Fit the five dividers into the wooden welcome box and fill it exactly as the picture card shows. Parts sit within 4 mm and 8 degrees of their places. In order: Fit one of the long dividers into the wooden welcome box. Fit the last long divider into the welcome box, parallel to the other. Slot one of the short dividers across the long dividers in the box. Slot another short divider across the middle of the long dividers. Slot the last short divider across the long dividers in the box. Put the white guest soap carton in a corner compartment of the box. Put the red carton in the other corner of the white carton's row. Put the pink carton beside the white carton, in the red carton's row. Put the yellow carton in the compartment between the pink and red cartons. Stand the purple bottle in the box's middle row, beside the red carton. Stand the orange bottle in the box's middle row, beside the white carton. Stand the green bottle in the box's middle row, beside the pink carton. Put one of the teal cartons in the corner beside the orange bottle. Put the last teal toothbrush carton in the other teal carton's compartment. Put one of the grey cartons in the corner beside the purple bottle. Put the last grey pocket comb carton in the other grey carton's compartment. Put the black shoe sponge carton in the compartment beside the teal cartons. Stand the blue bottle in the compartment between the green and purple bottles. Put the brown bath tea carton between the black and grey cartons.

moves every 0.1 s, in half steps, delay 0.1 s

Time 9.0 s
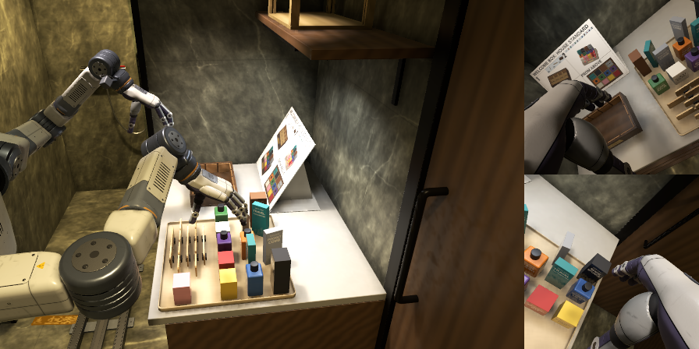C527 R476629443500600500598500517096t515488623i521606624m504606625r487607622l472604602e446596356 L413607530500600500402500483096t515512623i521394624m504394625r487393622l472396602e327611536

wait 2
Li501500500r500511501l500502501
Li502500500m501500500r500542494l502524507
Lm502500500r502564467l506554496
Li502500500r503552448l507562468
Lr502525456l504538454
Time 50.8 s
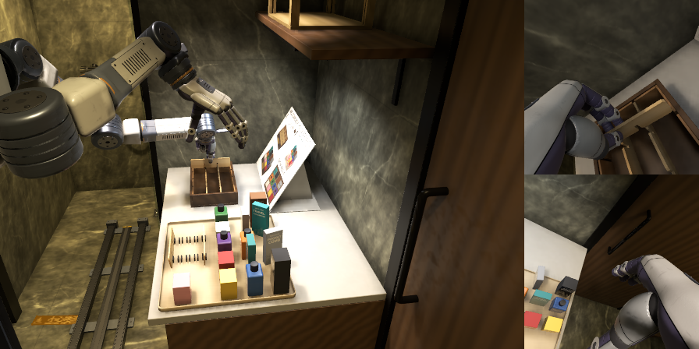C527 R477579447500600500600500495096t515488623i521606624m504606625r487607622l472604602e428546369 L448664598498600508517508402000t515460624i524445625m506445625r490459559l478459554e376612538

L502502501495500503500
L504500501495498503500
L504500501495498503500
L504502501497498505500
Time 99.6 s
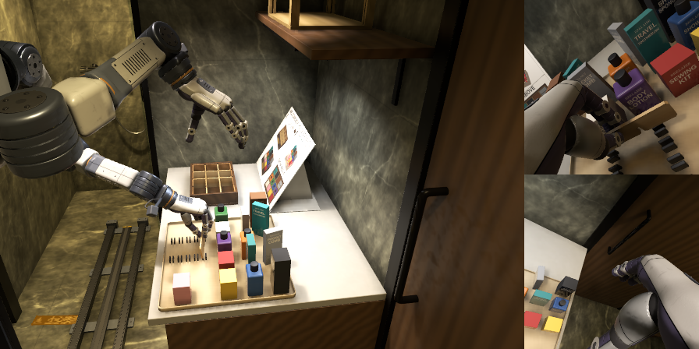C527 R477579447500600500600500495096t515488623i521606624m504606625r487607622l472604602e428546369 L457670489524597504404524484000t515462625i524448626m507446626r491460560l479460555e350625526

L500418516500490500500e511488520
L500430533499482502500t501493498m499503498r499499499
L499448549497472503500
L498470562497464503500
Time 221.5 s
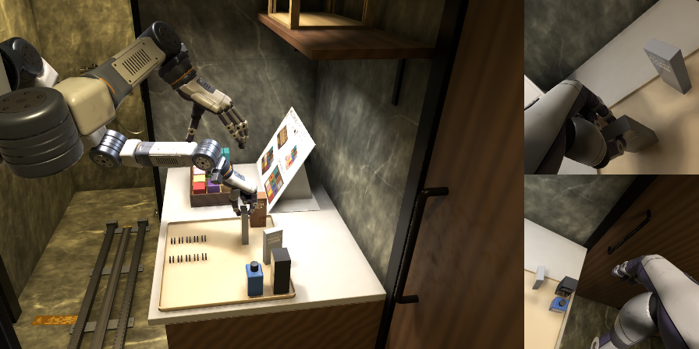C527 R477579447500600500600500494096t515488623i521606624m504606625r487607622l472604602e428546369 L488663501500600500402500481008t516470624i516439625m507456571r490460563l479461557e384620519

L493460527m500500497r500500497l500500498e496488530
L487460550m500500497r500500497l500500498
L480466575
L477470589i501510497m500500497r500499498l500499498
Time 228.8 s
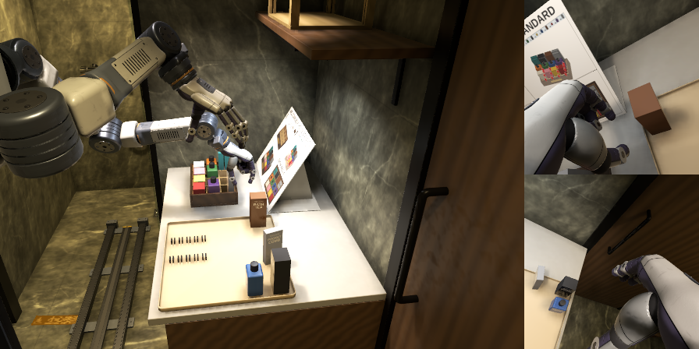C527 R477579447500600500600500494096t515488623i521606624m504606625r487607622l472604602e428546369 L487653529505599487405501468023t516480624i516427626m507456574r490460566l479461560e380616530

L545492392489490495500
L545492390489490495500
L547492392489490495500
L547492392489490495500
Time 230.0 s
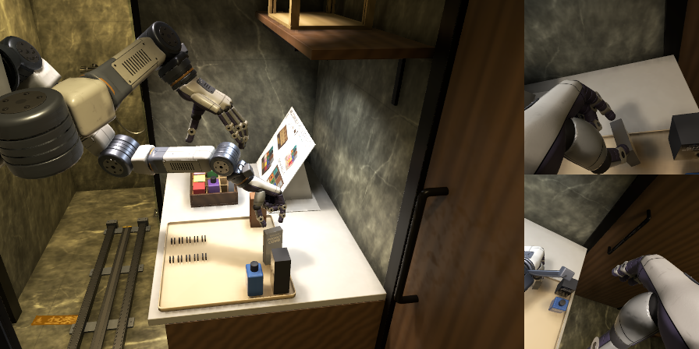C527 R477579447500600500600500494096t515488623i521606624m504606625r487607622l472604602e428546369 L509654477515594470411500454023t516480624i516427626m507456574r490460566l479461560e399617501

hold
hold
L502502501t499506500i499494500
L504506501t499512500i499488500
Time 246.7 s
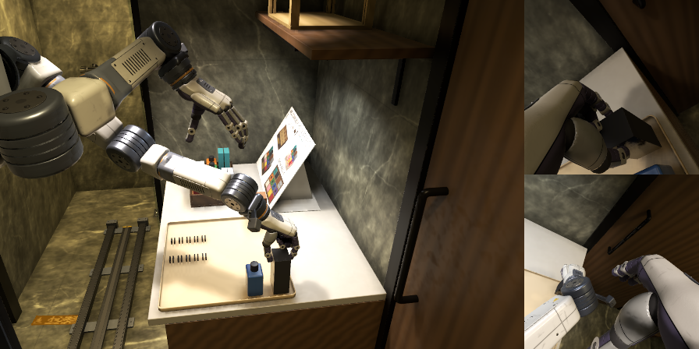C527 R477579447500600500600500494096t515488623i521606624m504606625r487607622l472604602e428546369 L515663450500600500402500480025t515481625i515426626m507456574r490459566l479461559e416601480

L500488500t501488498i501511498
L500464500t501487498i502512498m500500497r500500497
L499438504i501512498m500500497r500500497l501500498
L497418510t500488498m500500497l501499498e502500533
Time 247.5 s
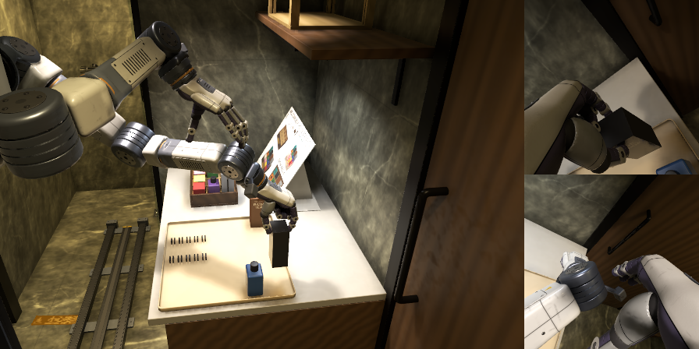C527 R477579447500600500600500494096t515488623i521606624m504606625r487607622l472604602e428546369 L512641459501600500402501481023t515480624i515427625m507456567r490460559l479460554e414604493

L462472608
L460476612m500500497l500499498
L461478610
L462480608m500499498r499499499l500499499
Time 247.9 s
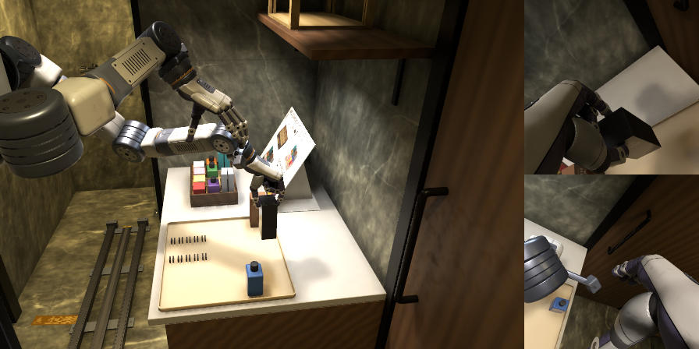C527 R477579447500600500600500495096t515488623i521606624m504606625r487607622l472604602e428546369 L504636481501600500402501481023t515480624i515427625m507456564r490459557l478459552e406608510

L461480610
L461480610
L460480612e456490580
L461480610e455486577
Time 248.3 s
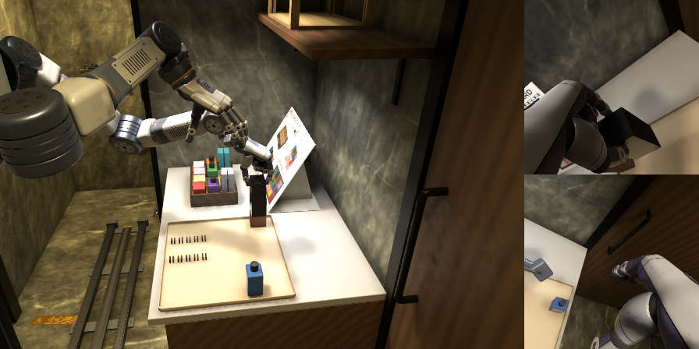C527 R477579447500600500600500495096t515488623i521606624m504606625r487607622l472604602e428546369 L496632503501600500402501481024t515480624i515427625m507455563r490458556l478459551e397608526

L461480610500498500500e454484573
L462480608
L461478610
L462478608
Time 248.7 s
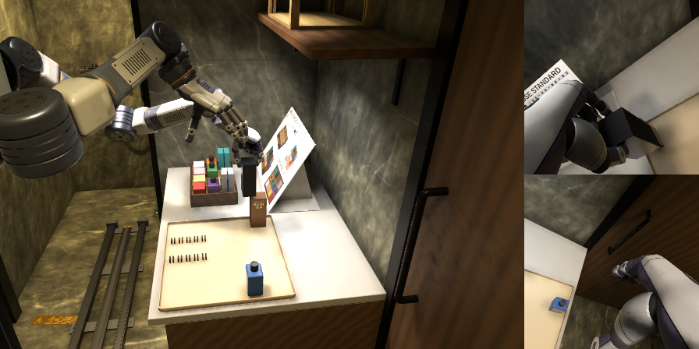C527 R477579447500600500600500495096t515488623i521606624m504606625r487607622l472604602e428546369 L489628524501600500402501480024t515480624i515427625m507455563r490458556l478459551e388605540

L461480610
L461480610499500502500
L460480612
L461480610
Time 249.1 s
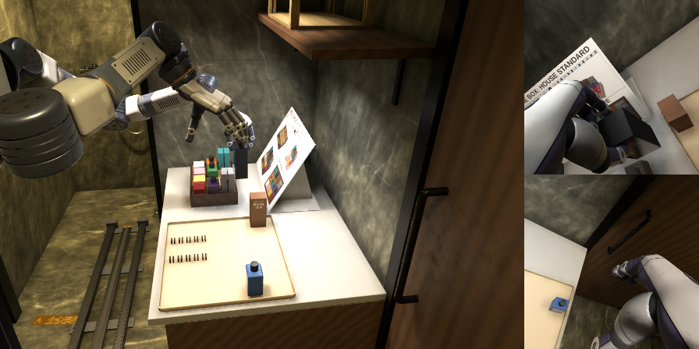C527 R477579447500600500600500495096t515488623i521606624m504606625r487607622l472604602e428546369 L481624546500600500402500480024t515480624i515427625m507455563r490458556l478459551e378599550

L461480610
L462478608
L459478609
L459480609
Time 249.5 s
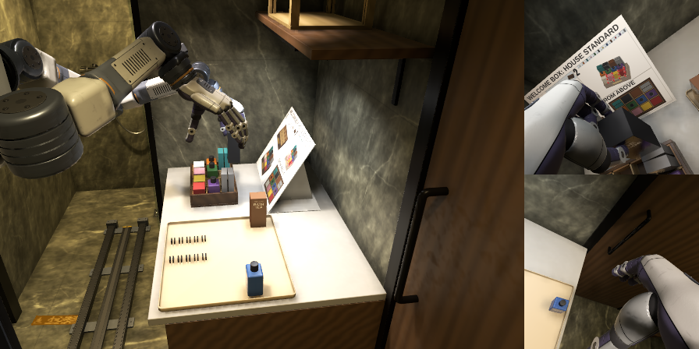C527 R477579447500600500600500495096t515488623i521606624m504606625r487607622l472604602e428546369 L473620568500600500402500480024t515480624i515427625m507455563r490458556l478459551e370592558

L462484608
L463492604
L468514589
L476542566
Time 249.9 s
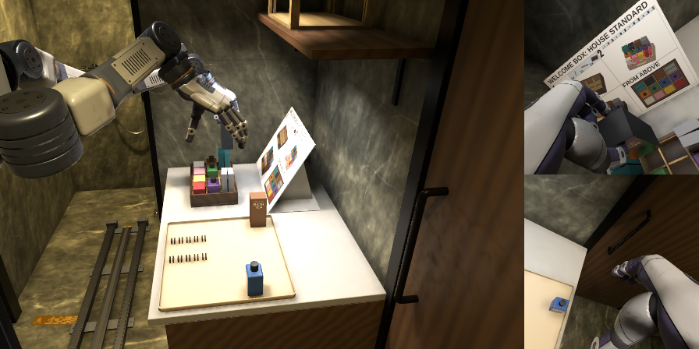C527 R477579447500600500600500495096t515488623i521606624m504606625r487607622l472604602e428546369 L465618589500600499402500480024t515480624i515427625m507455563r490458556l478459551e365587562

L486558540
L494560517
L499542504
L501522498
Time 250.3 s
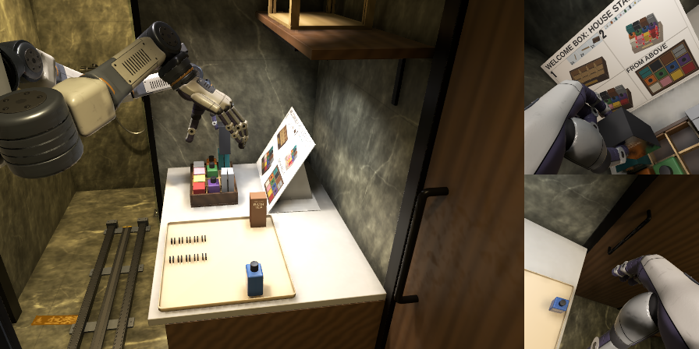C527 R477579447500600500600500494096t515488623i521606624m504606625r487607622l472604602e428546369 L463629594500600499402500480024t515480624i515427625m507455563r490458556l478459551e364590560

L501506498
hold
hold
L498518501501500498500
L496542501501502498500
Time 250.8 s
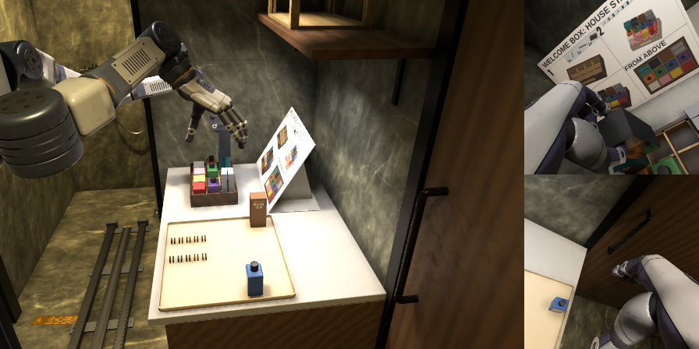C527 R477579447500600500600500494096t515488623i521606624m504606625r487607622l472604602e428546369 L464630594500600500402500480024t515480624i515427625m507455563r490458556l478459551e364591560

L496566501
L500574500
L500570500
L500558500
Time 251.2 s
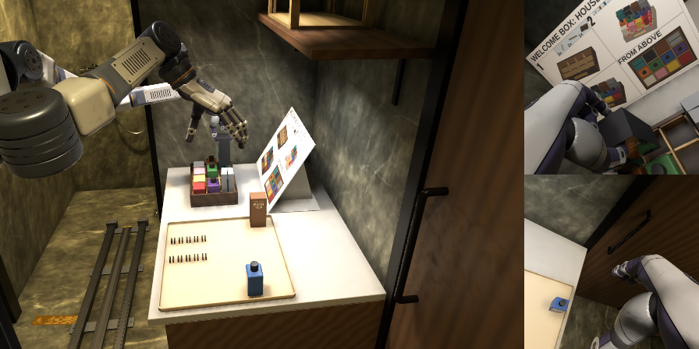C527 R477579447500600500600500495096t515488623i521606624m504606625r487607622l472604602e428546369 L463643594501600500402501481024t515480624i515427625m507455563r490458556l478459551e365596557

L500534500
hold
L500500500
hold
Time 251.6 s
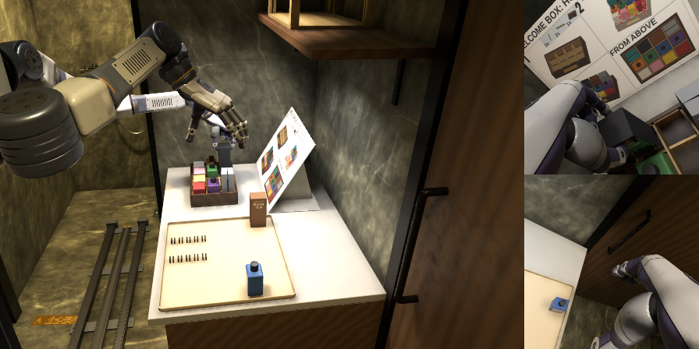C527 R477579447500600500600500495096t515488623i521606624m504606625r487607622l472604602e428546369 L463649594501600500402501481024t515480624i515427625m507455563r490458556l478459551e365598556

hold
L500502500
L500506500
L500510500
L500512500
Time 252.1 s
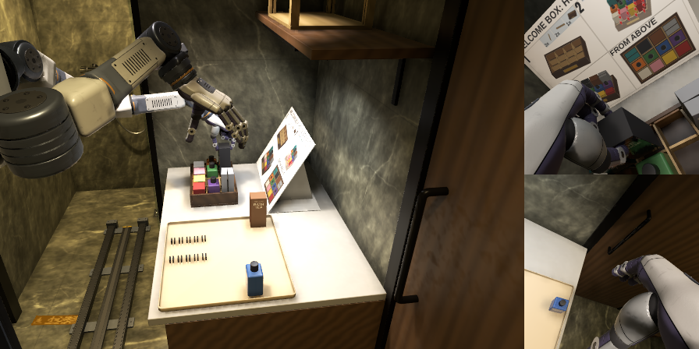C527 R477579447500600500600500495096t515488623i521606624m504606625r487607622l472604602e428546369 L463650594501600500402501481024t515480624i515427625m507455563r490458556l478459551e365598555

L500512500
L500512500
L500512500
L500512500
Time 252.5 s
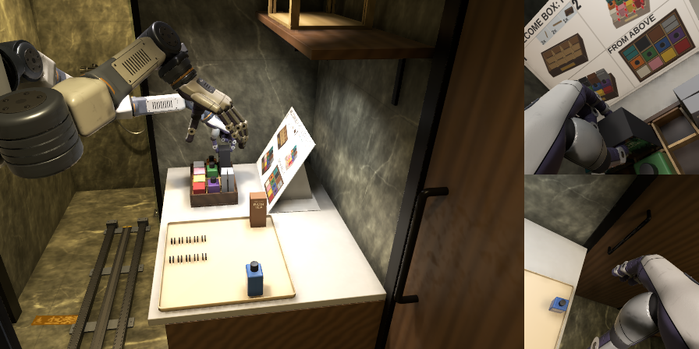C527 R477579447500600500600500494096t515488623i521606624m504606625r487607622l472604602e428546369 L463652594501600500402501481024t515480624i515427625m507455563r490458556l478459551e366599555

L500512500
L500512500
L500514500
L500512500
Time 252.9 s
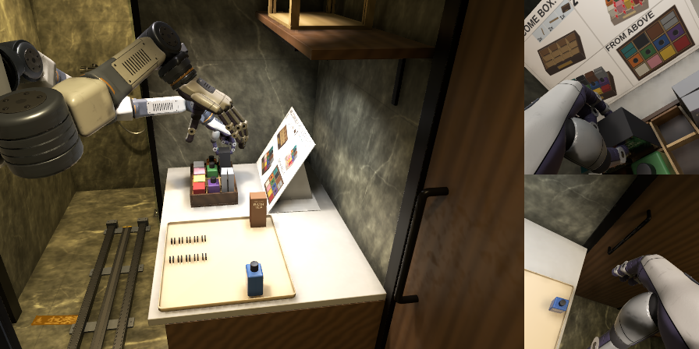C527 R477579447500600500600500494096t515488623i521606624m504606625r487607622l472604602e428546369 L463654594501600500402501481024t515480624i515427625m507455563r490458556l478459551e366600554

L500512500
L500512500
L500512500
L500512500
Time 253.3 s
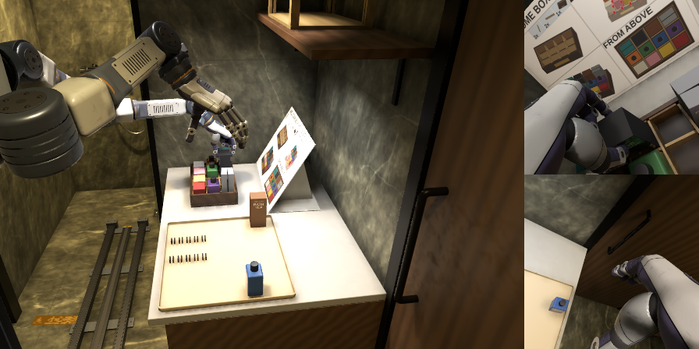C527 R477579447500600500600500494096t515488623i521606624m504606625r487607622l472604602e428546369 L463657594501600500402501481024t515480624i515427625m507455563r490458556l478459551e367600553

L500512500
L500512500
L500512500
L500512500
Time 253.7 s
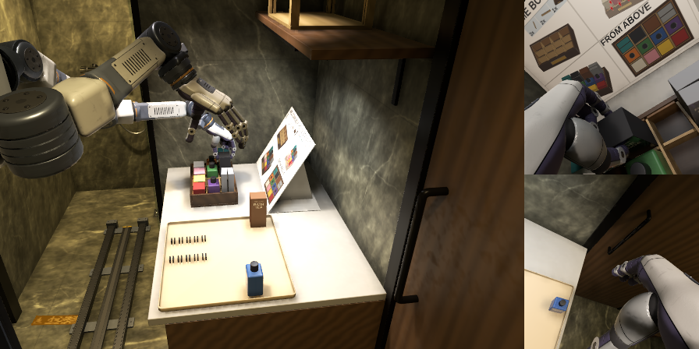C527 R477579447500600500600500494096t515488623i521606624m504606625r487607622l472604602e428546369 L463659594501600500402501481024t515480624i515427625m507455563r490458556l478459551e368601552

L500510500
hold
hold
hold
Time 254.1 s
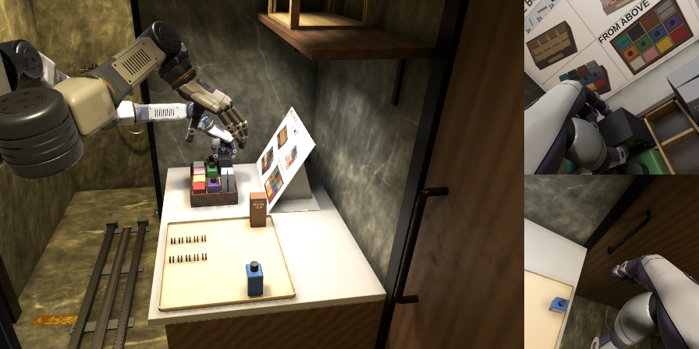C527 R477579447500600500600500494096t515488623i521606624m504606625r487607622l472604602e428546369 L463661594501600500402501481026t515481625i515426626m507455563r490458556l478459551e368601552

Lt500494499i501506499
Lt500501500i500501500
Lt500502500i500498500
Lt500504500i500496500
Lt500505500i500494500m500501503r500501502l500501501
Lm500501507r501503503l501503503
Lt500502500m500501509r500501506l501502505
Ll501501503
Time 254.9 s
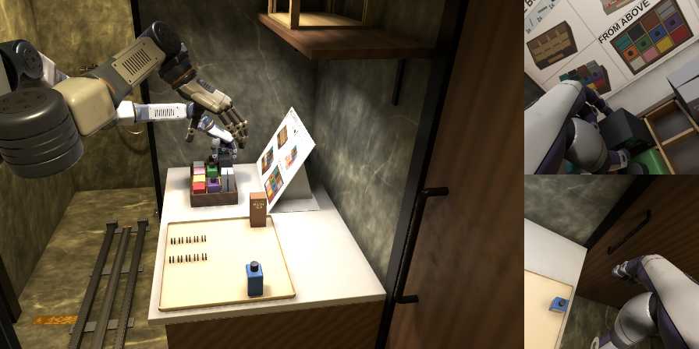C527 R477579447500600500600500494096t515488623i521606624m504606625r487607622l472604602e428546369 L463661594501600500402501481033t515486625i515421626m507456567r490460558l478461553e368601552

L500488500m500500505r500500504l500500502
L500464500r500500502l500500502
L502438492r500500502
L504424476i500501500r500500502
